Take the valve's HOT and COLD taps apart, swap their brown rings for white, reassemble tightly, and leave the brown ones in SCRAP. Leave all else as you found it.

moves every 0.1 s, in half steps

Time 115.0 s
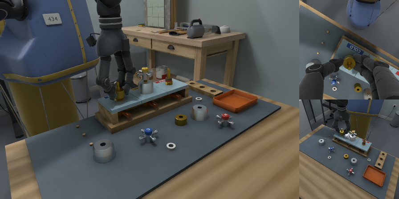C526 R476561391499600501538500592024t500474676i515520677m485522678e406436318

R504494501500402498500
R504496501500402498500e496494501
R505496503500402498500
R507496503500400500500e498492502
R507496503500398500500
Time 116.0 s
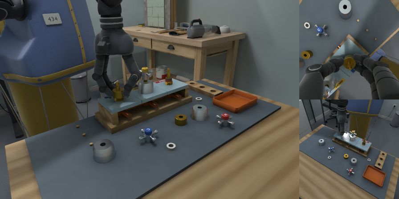C526 R476561391499600500401499516024t500475676i515521678m485522678e406432321

R504496507502398498500e494496501
R504496507502398498500e494494501
R502494508500398498500e496494501
R502496508500398500500e498496500
R502496508502398500500e494496501
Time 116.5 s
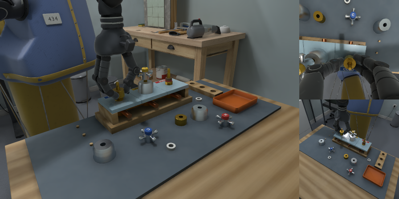C526 R476561391499600500427500431024t500475676i515521678m485523678e407430322

R499496506502398500500e492496500
R499494506500408498500
R499494506500422500500
R499492504500450500500
R499490504
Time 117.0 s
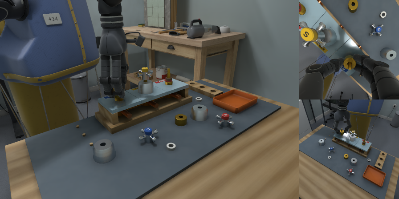C526 R476560392500600500484500401024t500475676i515520678m485523678e407428323

R499490504500496500500t500521492i500483494
Rt500516495i500488496m500483495
Rm500484495
hold
hold
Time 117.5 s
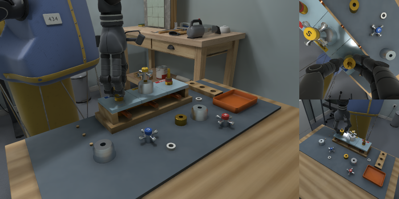C526 R476559392500600500485500401025t500475676i515520678m485522678e406428323

hold
hold
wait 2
R501476504e484486499
R501454504e477476505
R499438504t500518494m500483494e469470507
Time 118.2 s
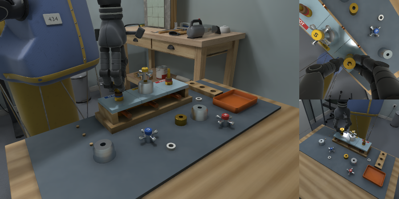C526 R476554392500600500485500401025t500475676i515520678m485522678e404425324

R496440501500500500500t500520492i500486495m500481493e466476503
R485456487t500522491i500484494m500479492e454488494
R467476470t500523490i500483493e440502480
R444500449m500478492e420520468
R429516436e403536459
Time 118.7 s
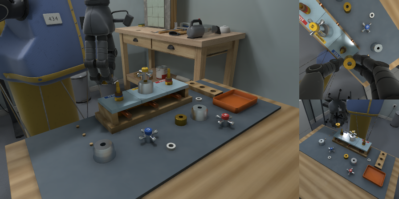C526 R468547384500600501485501401024t500475676i515520678m485522678e390422321

R424530430e399550456
R424536432e403554459
R429546436e410560462
R432554439e413566466
R437564444e424570469
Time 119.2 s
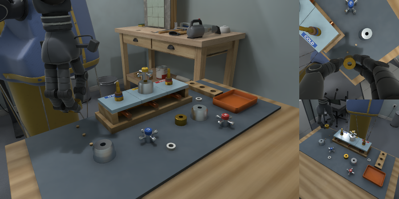C526 R450560365500600501485501401024t500475676i515520678m485522678e366437311

R444572451e435570473
R460582466e464564477
R476584483
R491566496e502558481
R498542500e499556484
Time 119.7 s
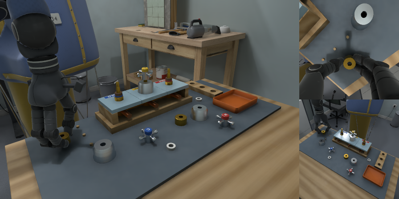C526 R443580358500600501485501401024t500475676i515520677m485522678e359452305

R498518502e494538489
Rt500518494i500487496m500482494
Rt500517494i500488496
hold
Rt500514495i500490497m500486495
Rt500505499i500497499m500495499
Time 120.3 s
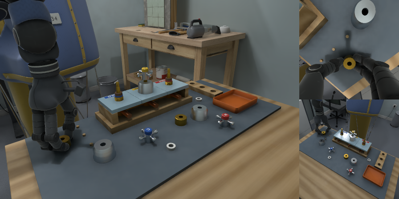C526 R442581358500600500485500401024t500475676i515520678m485522678e359456304

Rt500499500i500501500m500501500
Rt500498500i500502500m500502500
R500500502t500497500i500503500m500504500
Rt500497500i500504500m500504500
Rt500494500i500508500m500508500
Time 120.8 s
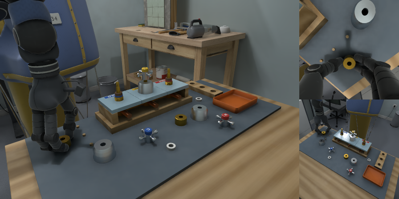C526 R442581358500600500485500401030t500472676i515523678m485525678e359456304

Rt500494500i500509500m500508500
Rt500494500i500509500m500508500
Rt500495500i500507500
Rt500498500i500504500
Rt500506499i500495500m500495500
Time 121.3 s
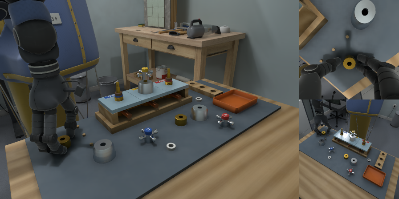C526 R443581358500600500485500401045t500465676i515533677m485532678e359456304

Rt500516496i500487498m500488498
Rt500524492i500481495m500481495
Rt500520493i500483495m500484495
Rt500492503i500507502m500506502
R498492502t500489504i500509503m500507502
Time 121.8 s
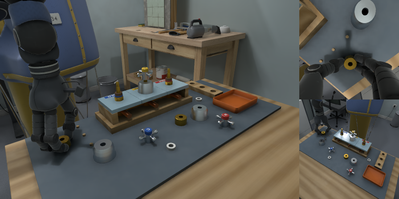C526 R442581358500600500485500401026t500476674i515524676m485525677e359456304

R498474502t500488504i500510503m500508502
R501454504t500499502i500500501m500500501
R509432512t500510497i500492498m500492498
R521418522t500506499i500495499m500496500e503456514
R536416535t500508497i500494498m500494498e530442518
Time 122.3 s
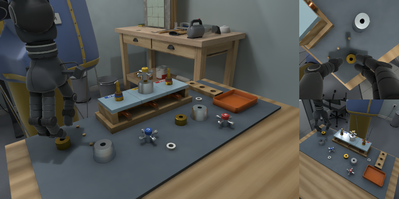C526 R444569360501600500485500401030t500474676i515526678m485525677e357450306

R549422549t500513496i500490497m500490497e554438521
R560432561t500499501i500500501m500500501e573440523
R565442566m500503501e581446526
R570448569e586450529
R570456571e586456531
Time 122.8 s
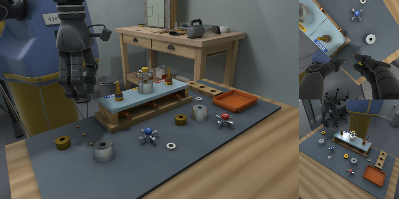C526 R459552375500600500485500401028t500474677i515525678m485525678e378433313

R571464573i500501500e589462532
R571472573e587470532
R560488561e575484527
R542504544e557498516
R522506524
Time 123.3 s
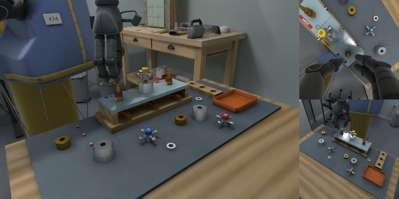C526 R475547391499600500485500401030t500473677i515525678m485526678e400425323

hold
hold
hold
R499508504
R497522505
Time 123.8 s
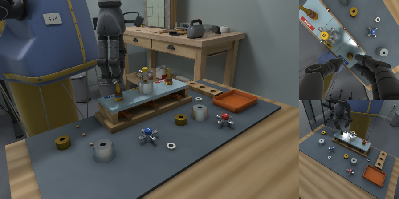C526 R476548392500600500485500401030t500473677i515525678m485526678e402425323

R497542503
R498554502
R498550502e516530490
R498536502
R499518504
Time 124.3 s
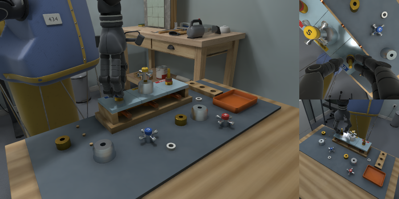C526 R476560392500600500485500401030t500473677i515525678m485526678e407432321

hold
hold
Rt500505500i500495500m500497501
Rm500496501
Rt500506500i500494500m500495500
Rt500506500i500494500m500494500
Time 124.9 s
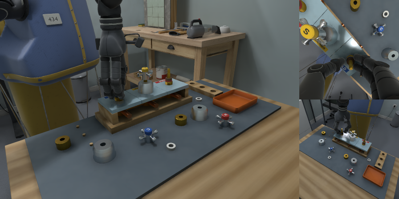C526 R476561392500600500485500401022t500478677i515521678m485522679e407433321

Rt500505500i500494500m500494500
Rt500505500i500498500m500494500
Rt500506500m500494500
Rt500502499i500497499m500498499
Rt500505498i500493498m500496498
